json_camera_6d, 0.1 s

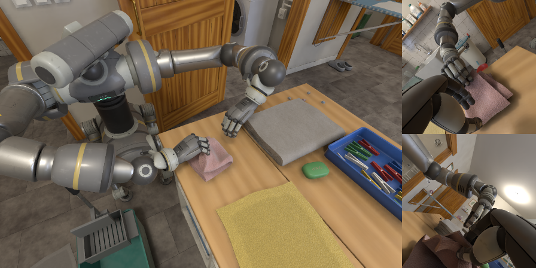R 6 39 616, 59 17 79, 58 -77 -27, 5, tips 14 26 106, 18 43 106, 4 44 106, -11 38 102, -24 39 92. L 98 -16 631, -7 70 71, 82 -37 45, 22, tips 13 -22 105, 17 -57 105, 4 -57 105, -11 -57 102, -23 -58 92. Camera 563, 0 -67 -74
{"right": {"position": [0.006, 0.039, 0.616], "rotation": [-0.562, -0.615, 0.553, 0.576, -0.771, -0.272], "gripper": 0.005, "thumb": [0.014, 0.026, 0.106], "index": [0.018, 0.043, 0.106], "middle": [0.004, 0.044, 0.106], "ring": [-0.011, 0.038, 0.102], "little": [-0.024, 0.039, 0.092]}, "left": {"position": [0.098, -0.016, 0.631], "rotation": [-0.575, -0.608, 0.548, 0.815, -0.367, 0.448], "gripper": 0.022, "thumb": [0.013, -0.022, 0.105], "index": [0.017, -0.057, 0.105], "middle": [0.004, -0.057, 0.105], "ring": [-0.011, -0.057, 0.102], "little": [-0.023, -0.058, 0.092]}}

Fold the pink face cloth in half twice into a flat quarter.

{"right": {"position": [-0.007, 0.053, 0.625], "rotation": [-0.562, -0.612, 0.557, 0.546, -0.780, -0.306], "gripper": 0.000, "thumb": [0.014, 0.045, 0.100], "index": [0.017, 0.033, 0.102], "middle": [0.004, 0.039, 0.104], "ring": [-0.011, 0.039, 0.102], "little": [-0.023, 0.040, 0.092]}, "left": {"position": [0.098, -0.016, 0.631], "rotation": [-0.574, -0.609, 0.547, 0.815, -0.367, 0.448], "gripper": 0.022, "thumb": [0.013, -0.022, 0.104], "index": [0.017, -0.057, 0.105], "middle": [0.004, -0.057, 0.106], "ring": [-0.011, -0.057, 0.102], "little": [-0.023, -0.058, 0.092]}}
